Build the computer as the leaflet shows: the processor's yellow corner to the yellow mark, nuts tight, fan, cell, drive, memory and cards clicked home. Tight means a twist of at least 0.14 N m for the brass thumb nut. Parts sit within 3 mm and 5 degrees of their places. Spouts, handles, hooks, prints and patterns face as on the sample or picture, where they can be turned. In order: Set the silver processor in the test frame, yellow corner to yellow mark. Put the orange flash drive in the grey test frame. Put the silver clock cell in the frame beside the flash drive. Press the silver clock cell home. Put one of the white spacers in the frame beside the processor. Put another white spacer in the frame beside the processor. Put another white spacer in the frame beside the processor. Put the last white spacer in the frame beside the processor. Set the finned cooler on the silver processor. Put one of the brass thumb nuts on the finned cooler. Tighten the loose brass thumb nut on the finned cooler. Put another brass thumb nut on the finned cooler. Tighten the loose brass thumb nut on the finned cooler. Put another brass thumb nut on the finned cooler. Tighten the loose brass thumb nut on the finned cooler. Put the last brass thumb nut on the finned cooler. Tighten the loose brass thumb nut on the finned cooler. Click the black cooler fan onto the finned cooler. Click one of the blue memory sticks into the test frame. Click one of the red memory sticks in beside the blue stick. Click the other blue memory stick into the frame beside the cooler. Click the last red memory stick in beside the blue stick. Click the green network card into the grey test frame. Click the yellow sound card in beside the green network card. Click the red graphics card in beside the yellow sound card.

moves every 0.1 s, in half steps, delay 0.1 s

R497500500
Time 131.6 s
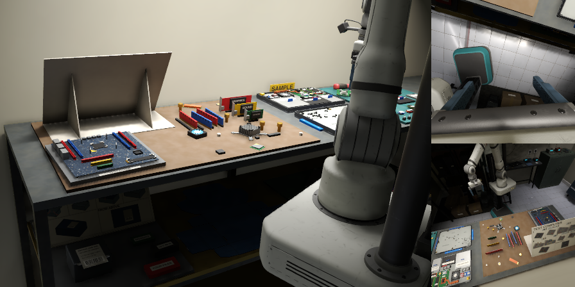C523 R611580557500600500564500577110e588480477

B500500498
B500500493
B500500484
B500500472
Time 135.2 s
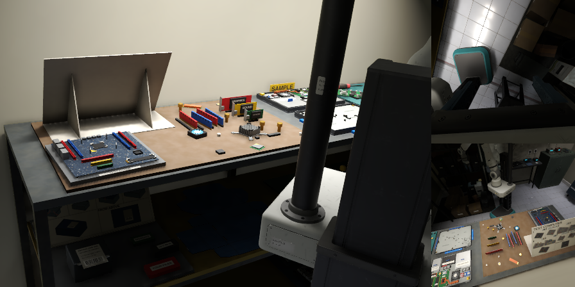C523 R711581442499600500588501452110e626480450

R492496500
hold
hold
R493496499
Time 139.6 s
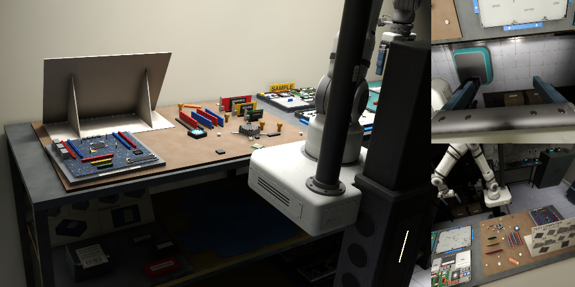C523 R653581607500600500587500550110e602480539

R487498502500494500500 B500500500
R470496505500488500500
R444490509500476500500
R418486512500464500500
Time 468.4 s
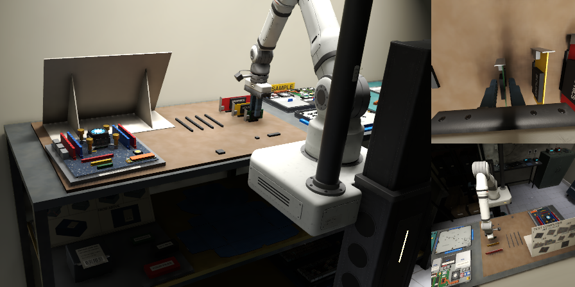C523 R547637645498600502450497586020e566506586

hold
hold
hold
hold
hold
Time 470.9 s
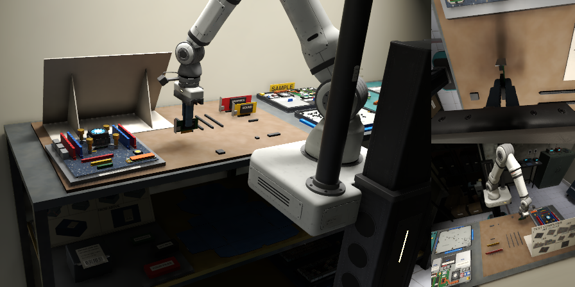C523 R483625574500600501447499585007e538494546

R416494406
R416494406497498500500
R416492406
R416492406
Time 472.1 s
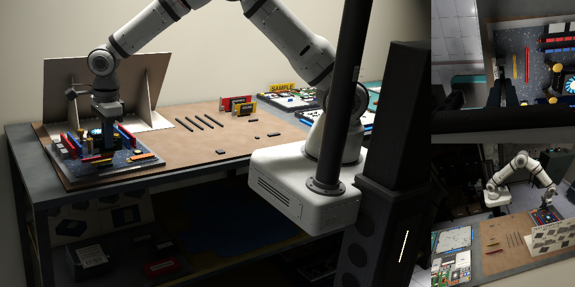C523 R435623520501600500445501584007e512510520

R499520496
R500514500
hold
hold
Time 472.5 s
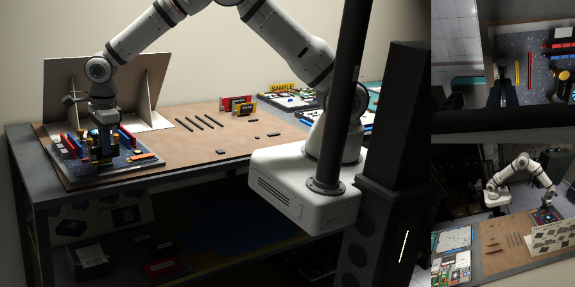C523 R434627519501600500445501584007e509513519

hold
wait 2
R500502500
R500506500
R500510500
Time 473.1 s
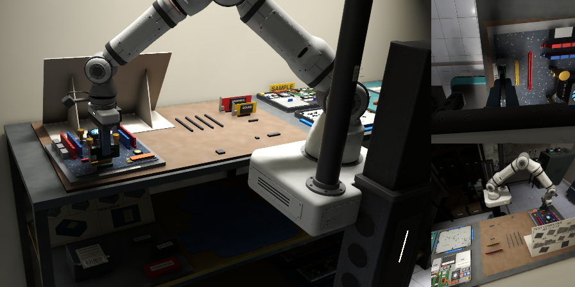C523 R434628519501600500445501584007e509513519

R500512500501498501500
R500512500
R500510500
R500514500
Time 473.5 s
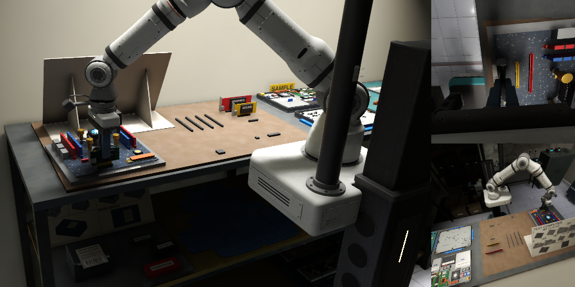C523 R434630519500600500445500583007e508514519

R500520500
R500530500
R500542500
R500546500
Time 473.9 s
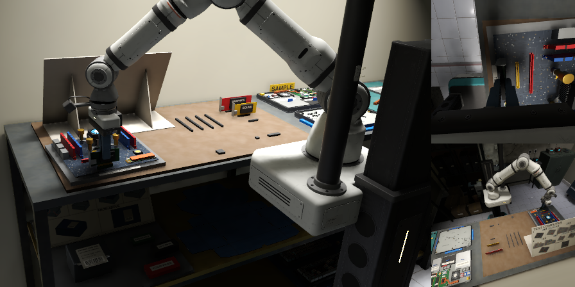C523 R434630519499600500445499583007e508515519

R500548500
R500542500
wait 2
R500538500
R500532500
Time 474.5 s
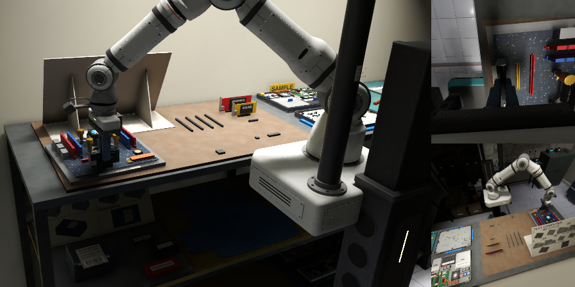C523 R434631518499600500445499583007e507516518

R500520500
R500508500
R500502500
R500498500
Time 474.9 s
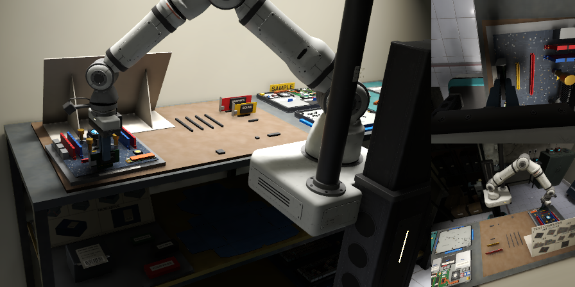C523 R434631518499600500445499583007e508515518

R500496500
hold
hold
R500496500500500500510
R500496500500500500508
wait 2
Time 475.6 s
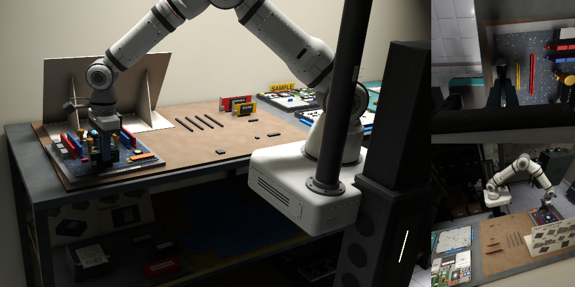C523 R433631519499600500445500583011e508515519

R501494501
R501482501
R506472506
R511468514
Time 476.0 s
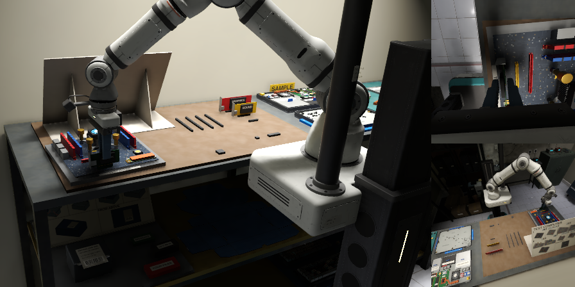C523 R434629519499600500445500583015e509514519

R526474534500502500506
R543486556
R556494577
R569498593
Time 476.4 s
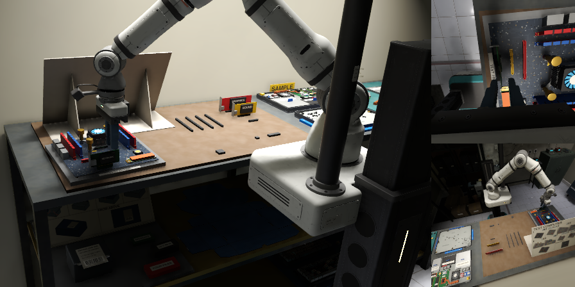C523 R439624526499600500445500584021e514508522

R575498601501500499500
R576498602
R576498602501502499500
R576498602
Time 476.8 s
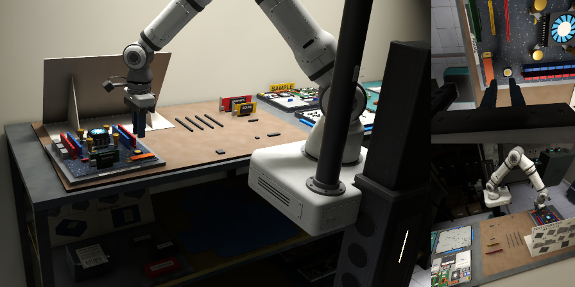C523 R454623547499600500445500584021e522501532

R576496602
R575496601
R575498601503502500500
R575498604
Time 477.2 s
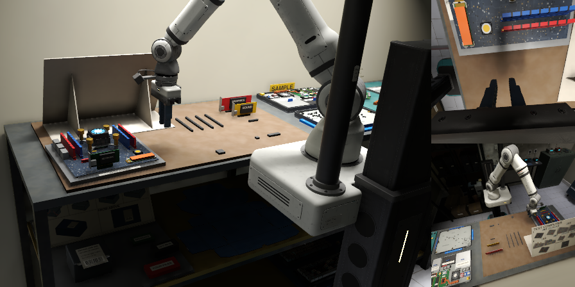C523 R471623569499600500446500584021e532497542

R576496602
R576496602
R576498602
R575498604501502501500
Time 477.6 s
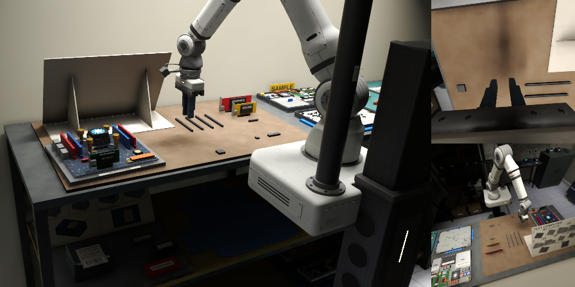C523 R488622591499600501447499585021e540495552

R573498602
R573496602
R575496604
R575496604
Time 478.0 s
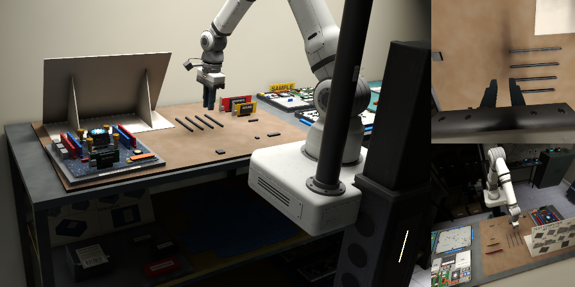C523 R504622613498600501447498585021e548496563

R576498602503502500500
R575498601
R575496601
R575498601
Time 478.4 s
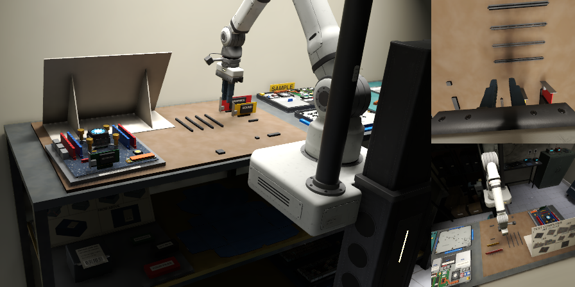C523 R520621635498600502448497585021e556499573

R567498591501502499500
R555500576
R537508553
R522520532
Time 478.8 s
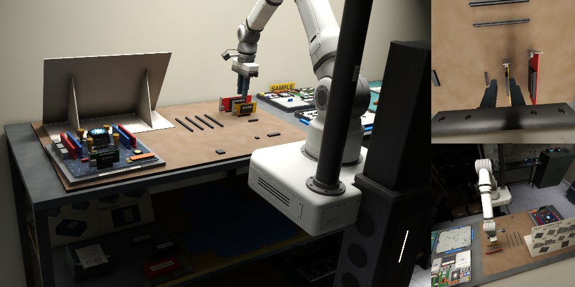C523 R535621654498600502449498586021e562505584

R511524514
R503520503
R500512500
hold
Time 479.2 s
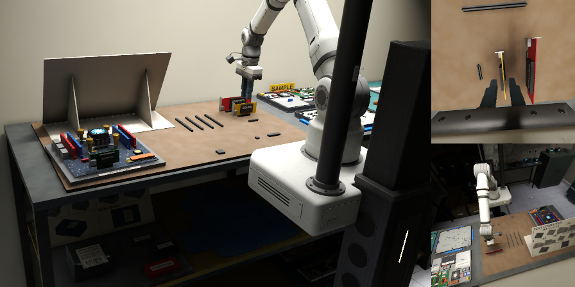C523 R538625659498600502449497586021e563509588

hold
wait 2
R501506499
R501514499503500500500
R501520499
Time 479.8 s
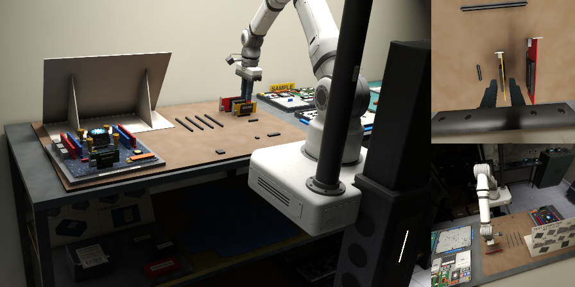C523 R538626659498600502449497586021e563509588

R500524500
R500530500
R500532500
R500524500
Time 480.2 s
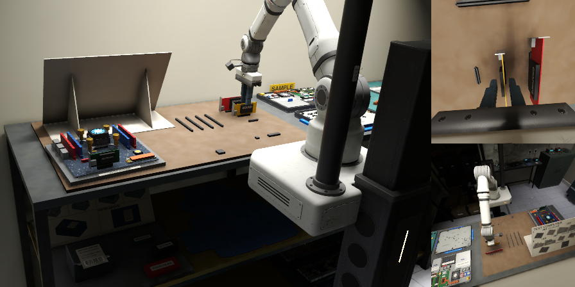C523 R538632659498600503449496586021e562511590

R500514500
R500506500
R500502500
hold
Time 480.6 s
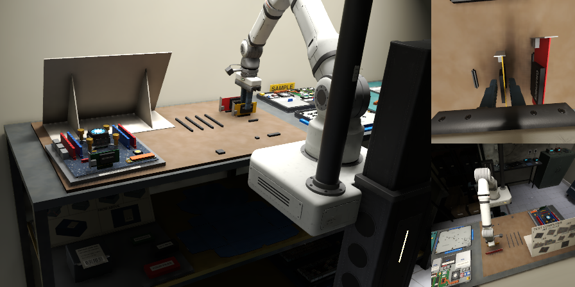C523 R538635659498600503449496586021e562513591

R500500500500502500479
hold
R500500500500500500500
hold
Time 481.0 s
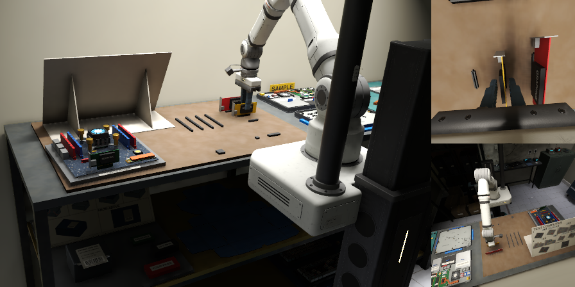C523 R538636659498600503450496586017e562513592

hold
hold
R500498500
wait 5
R499496501
hold
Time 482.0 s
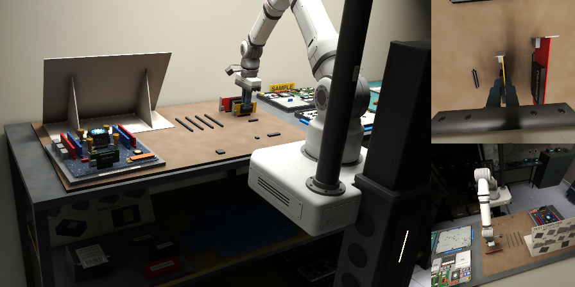C523 R538636658498600503449497586007e562513591

hold
hold
R500486500
R499472499
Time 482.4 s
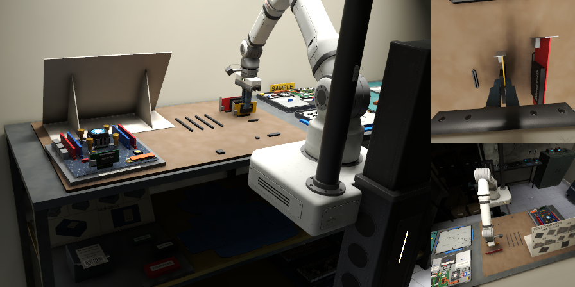C523 R538635658499600503449497586007e562513592

R494456494
R490452485
R474462466
R460480447
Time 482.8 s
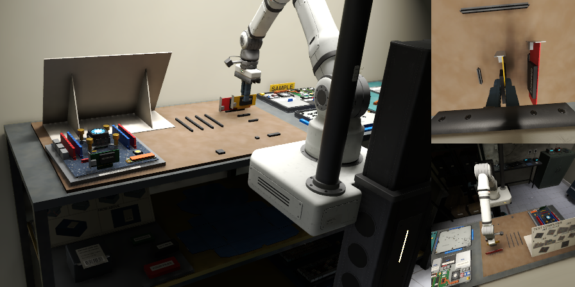C523 R537626656498600504449496586007e562508587

R441490426
R430494412499498499500
R424494403
R424494403
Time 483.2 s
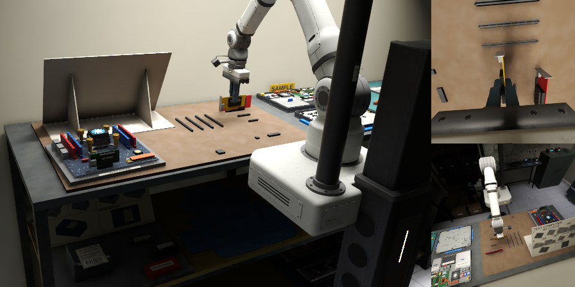C523 R523624640499600503449497586007e557502578

R424492403499498501500
R423494402
R423494402
R423494402497500500500
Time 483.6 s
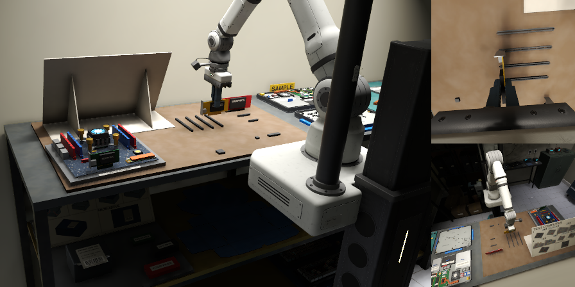C523 R506623619499600503448497585007e549498567

R424492403
R424494403497498500500
R423494402
R423494402
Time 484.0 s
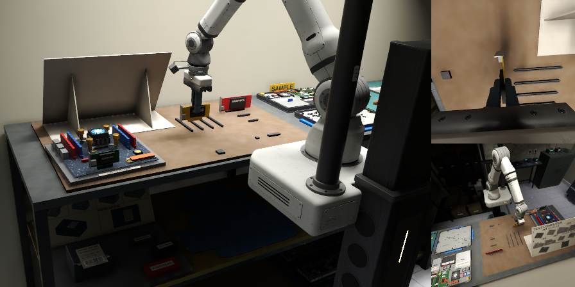C523 R489622598499600502447498585007e542496557

R424492403
R423492405
R421494403499498501500
R421494403
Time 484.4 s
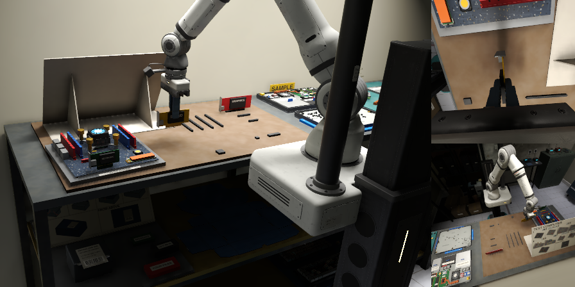C523 R472620577499600502447498585007e534496547

R424494403499498499500
R424492403
R421492403
R421494403
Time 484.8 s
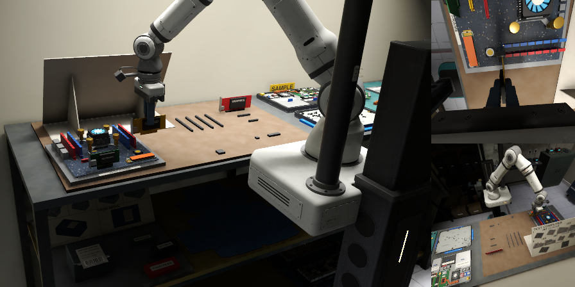C523 R456619556500600502446499584007e526499537

R423494402497498500500
R425494405
R430496412
R437500421
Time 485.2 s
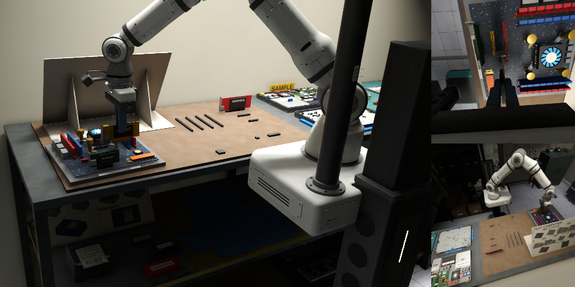C523 R439618535501600501445500584007e517506527

R453510442
R470520462
R486526483
R494530494
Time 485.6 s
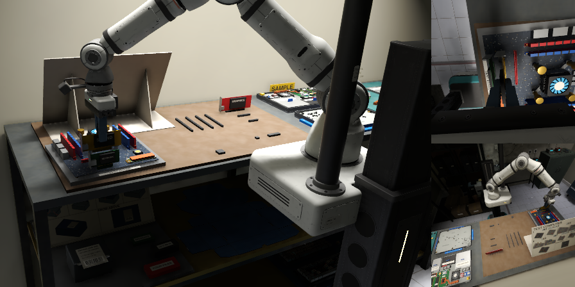C523 R430621524501600501445500584007e510513521

R499524501
R501514501
R501506501
hold
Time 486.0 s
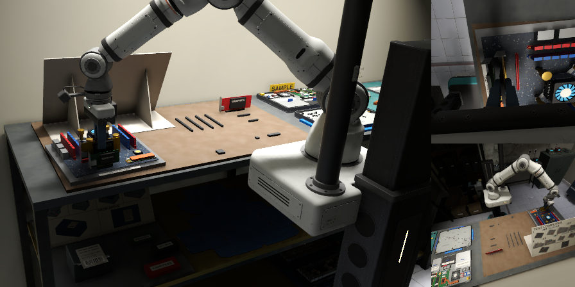C523 R430626524500600501445500584007e508515521

hold
hold
R500500500500498500500
R500504500
R500508500
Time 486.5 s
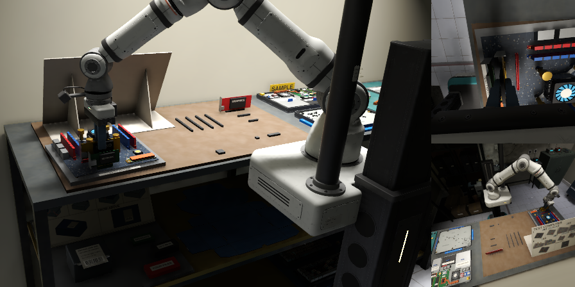C523 R430626524500600501445500584007e508515521

R501510501
R501510501
R500510500
R500512500
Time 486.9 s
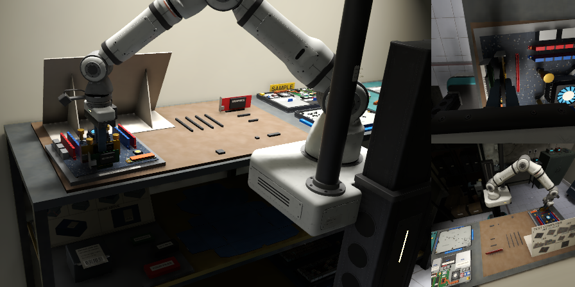C523 R430628524500600501445500583007e507516521

R500520500
R500530500
R500540500
R500542500499500499500
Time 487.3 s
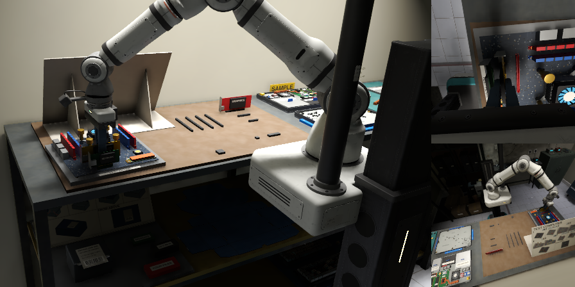C523 R430629524500600501445499583007e506517521

R500546500
hold
hold
R500536500
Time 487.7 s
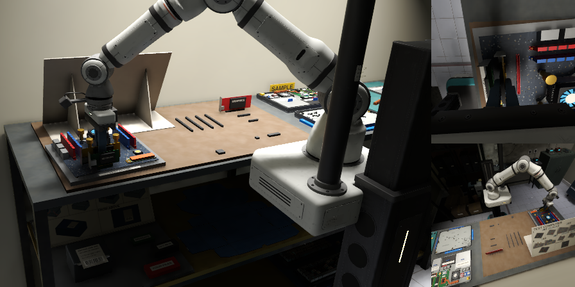C523 R430630524500600500445499583007e506518521

R500530500
R500518500
R500508500
R500502500
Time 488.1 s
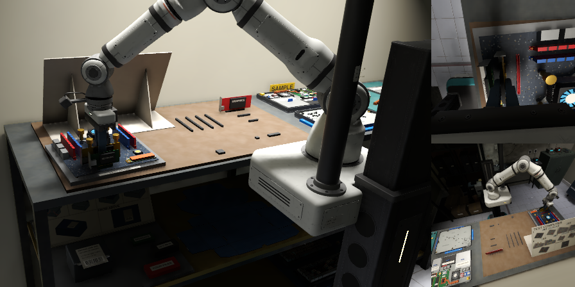C523 R430630524500600500445500583007e506517521

R500496500
hold
hold
R500496500500500500510
R500496500500500500507
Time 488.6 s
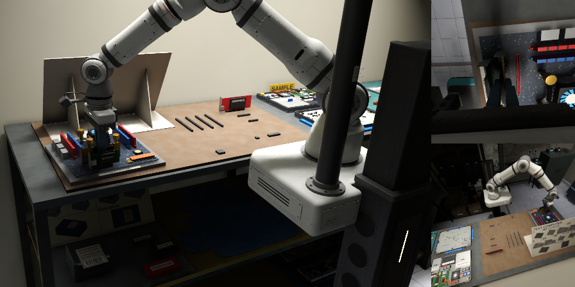C523 R430630524500600500445500583007e506517522

hold
hold
R500494500
R501482499
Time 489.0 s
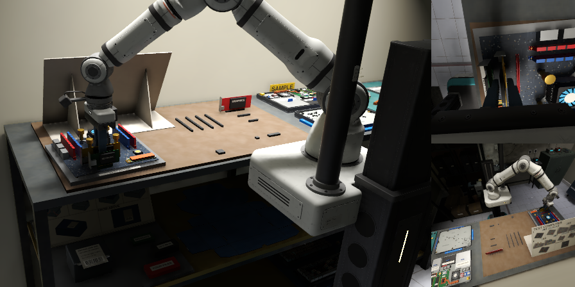C523 R429629524500600500445500583014e506517522

R503468503
R507454510
R516456524500500500506
R530474544
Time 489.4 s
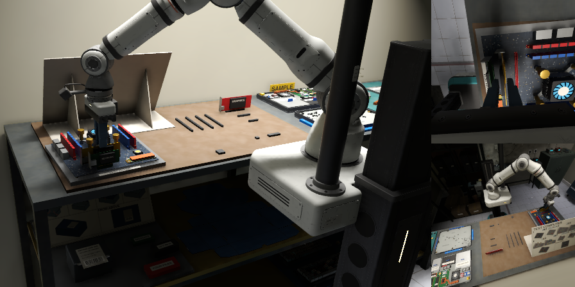C523 R430623525500600500445500583014e509513522

R546492567
R557498587501502499500
R566498598
R569498601
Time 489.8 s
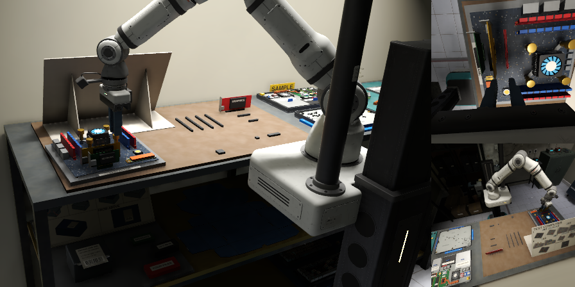C523 R439619539500600500445500584020e515507528

R569500604501500501500
R569500604
R569500604
R568498603501502499500
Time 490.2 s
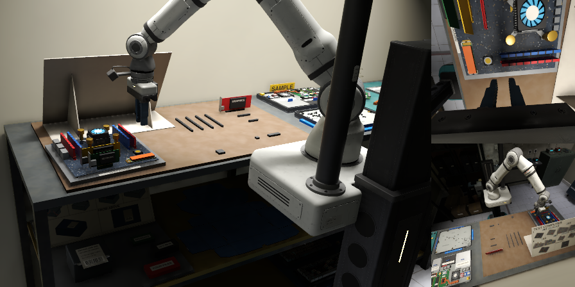C523 R454619561499600500445499584020e524501538

R568500603
R569498601
R568498603501502501500
R568500603
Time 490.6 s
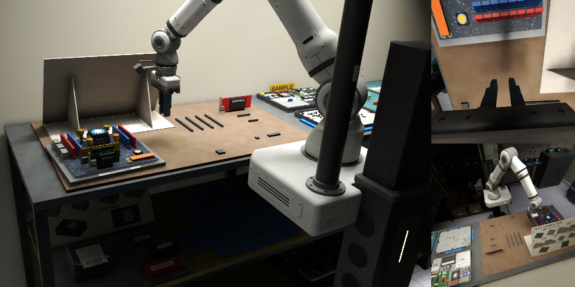C523 R469619583500600500446499584020e532499549

R569500604
R569498604
R568498603
R569500601503502500500
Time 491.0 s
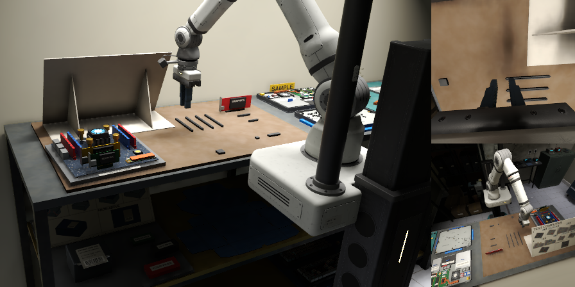C523 R484619605499600501447499585020e539499559

R569500601
R568498603
R568498603
R569500604
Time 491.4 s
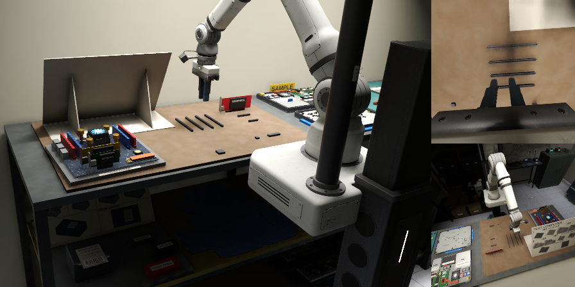C523 R499619627498600501448498585020e546501569

R569498604503502500500
R568498603
R566498601
R566500601
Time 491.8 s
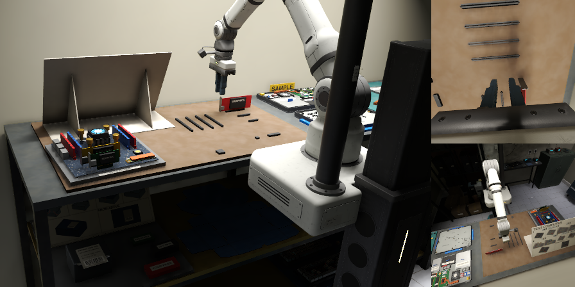C523 R514618650498600502448497585020e553506581

R560502590
R549502573501502499500
R534508551
R519520530
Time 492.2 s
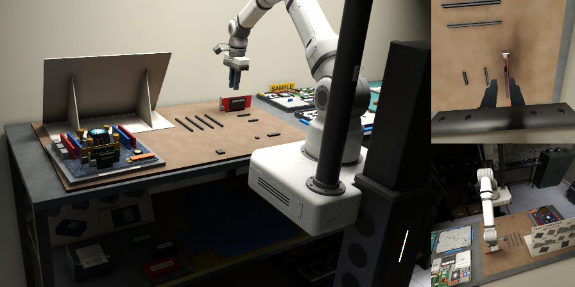C523 R527619669498600502449497586020e558514591

R507526513
R503522503
R500512500
hold
